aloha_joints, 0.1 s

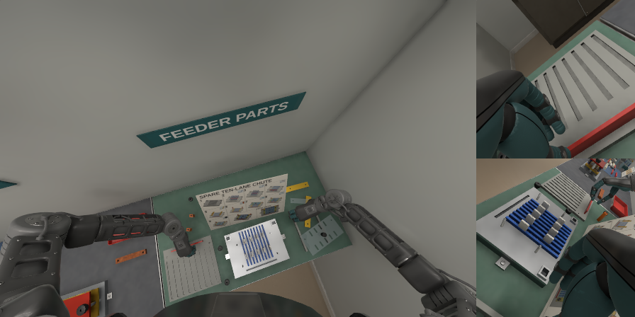R joints -12 54 -28 98 -96 66 75, 251 -297 142, 0 0 -100, -38 93 0, 42, tips 15 19 124, 21 75 125, 4 76 125, -12 76 122. L joints 42 51 -119 97 87 -43 -123, 112 249 68, 2 -7 -100, 95 30 0, 16, tips 15 -31 125, 21 -62 126, 4 -62 125, -13 -63 122. Torso joints 734. Base. Head 0 69. Camera 216 0 992, 36 0 -93, 0 -100 0
[0.740, 0.886, -2.075, 1.687, 1.519, -0.749, -2.147, 0.17, 0.015, -0.031, 0.125, 0.021, -0.062, 0.126, 0.004, -0.062, 0.125, -0.013, -0.063, 0.122, -0.202, 0.938, -0.497, 1.710, -1.683, 1.147, 1.317, 0.44, 0.015, 0.019, 0.124, 0.021, 0.075, 0.125, 0.004, 0.076, 0.125, -0.012, 0.076, 0.122, 0.734, 0.000, 0.000, 0.000, 0.000, 1.201]

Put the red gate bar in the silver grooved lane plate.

[0.729, 0.871, -2.071, 1.661, 1.526, -0.745, -2.159, 0.17, 0.015, -0.031, 0.125, 0.021, -0.062, 0.126, 0.004, -0.063, 0.125, -0.013, -0.063, 0.122, -0.203, 0.937, -0.497, 1.710, -1.682, 1.147, 1.316, 0.44, 0.015, 0.018, 0.124, 0.021, 0.075, 0.125, 0.004, 0.076, 0.125, -0.012, 0.076, 0.122, 0.734, 0.000, 0.000, 0.000, 0.002, 1.198]
